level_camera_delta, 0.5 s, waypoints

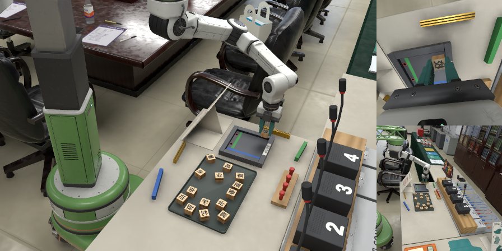R 350 972 1252, 0 100 1, 90 0 -43, 29. Base. Camera 1042, 2 61 80, 100 -3 0

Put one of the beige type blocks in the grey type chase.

R499520499500500500490 B500500500
